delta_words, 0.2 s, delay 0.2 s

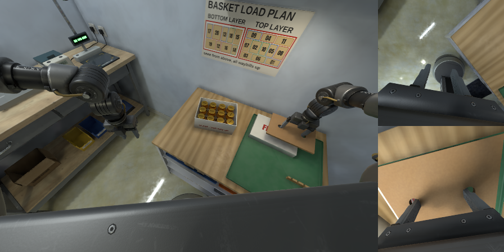R 607 627 404, 0 100 1, 85 0 -53, 99. L -271 506 298, 0 100 0, 100 0 8, 50. Base. Head -5 55. Camera 726, 0 82 57, 100 0 0

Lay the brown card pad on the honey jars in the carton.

R left 64 up 39 away 23 ccw 3 close 9 L left 1 near 1 B500500500
